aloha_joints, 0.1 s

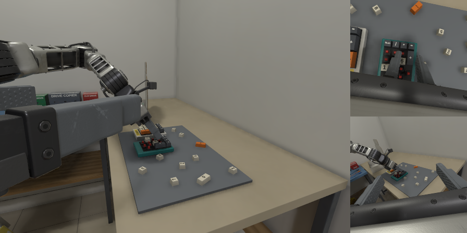R joints 16 19 16 138 -92 80 -21, 374 -127 265, 45 89 -7, 89 -45 0, 110. L joints 106 67 -119 129 -130 68 83, 451 278 75, 57 11 -82, 18 -98 0, 30. Torso joints 337. Camera 449 -287 299, 10 95 -28, 99 -10 2
[1.854, 1.168, -2.071, 2.250, -2.268, 1.179, 1.455, 0.28, 0.275, 0.323, 0.277, 2.404, -1.609, 1.394, -0.359, 1.00, 0.337]

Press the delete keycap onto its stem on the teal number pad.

[1.799, 0.968, -2.017, 2.116, -2.229, 1.117, 1.422, 0.28, 0.275, 0.323, 0.277, 2.404, -1.609, 1.394, -0.359, 1.00, 0.337]
